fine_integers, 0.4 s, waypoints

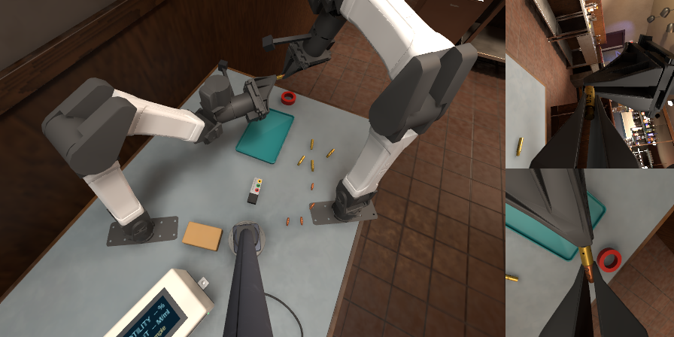R 407 -149 227, 27 20 -94, 89 33 33, 7. L 397 -111 224, 33 -94 -1, -38 -14 91, 8. Camera -96 -6 626, 47 -5 -88, -10 -99 0
40674,-14891,22671,16908,24662,4971,680,39664,-11142,22354,16110,-650,5920,843

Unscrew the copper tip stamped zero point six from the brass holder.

40689,-14904,22522,17137,24402,5112,0,39706,-11146,22178,16008,-11,5255,0
